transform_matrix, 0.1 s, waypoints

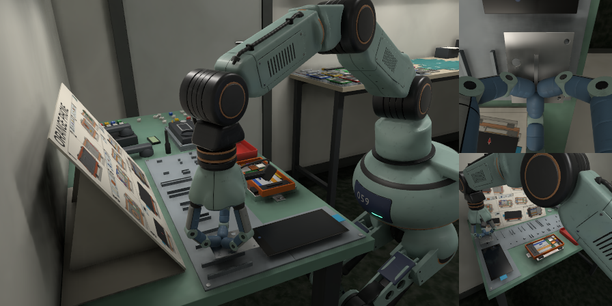R 587 226 35, 1 0 -100, 50 87 0, 2, tips 0 -9 133, 9 6 133, -7 4 132. Base. Camera 739 672 394, -34 -86 -38, -92 38 -4
matrix: -0.867 0.498 0.007 0.587 0.498 0.867 -0.004 0.226 -0.008 0.000 -1.000 0.035; gripper: 0.002; thumb: 0.000 -0.009 0.133; index: 0.009 0.006 0.133; middle: -0.007 0.004 0.132
base: 0.000 0.000 0.000

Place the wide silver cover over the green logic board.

matrix: -0.867 0.497 -0.005 0.575 0.497 0.867 0.006 0.207 0.007 0.003 -1.000 0.044; gripper: 0.000; thumb: 0.000 -0.007 0.131; index: 0.005 0.003 0.131; middle: -0.004 0.002 0.130
